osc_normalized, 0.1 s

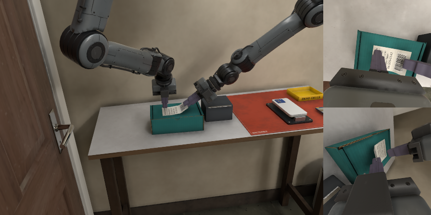R 319 70 99, 7 82 -57, 5 56 82, 0. L 336 162 102, 33 -2 -94, -9 -100 -1, 0. Base. Camera -668 272 565, 90 -9 -43, -13 -99 -7

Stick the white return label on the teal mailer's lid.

[0.000, 0.000, 0.000, -0.009, 0.006, 0.000, 1.00, 0.002, -0.004, -0.026, 0.000, 0.000, 0.000, 1.00, 0.000, 0.000, 0.000]
